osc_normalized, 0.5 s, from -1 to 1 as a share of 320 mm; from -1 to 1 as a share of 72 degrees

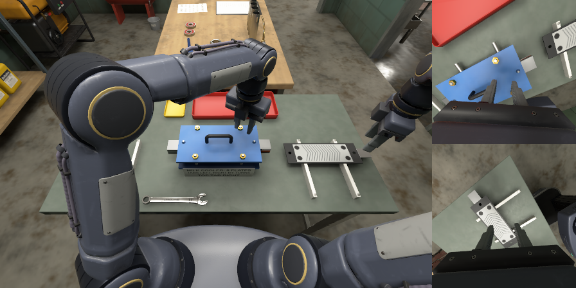R 361 -430 1015, -1 0 -100, -87 50 0, 45. L 428 -85 994, 0 0 -100, -53 -85 0, 32. Base. Head 0 55. Camera 44 -2 1454, 57 0 -82, 0 -100 0

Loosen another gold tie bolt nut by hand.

[0.000, 0.000, 0.000, 0.000, 0.000, 0.000, 0.18, -0.140, -0.001, -0.008, 0.005, 0.000, -0.751, 0.42, 0.000, 0.000, 0.000, 0.000, 0.000]
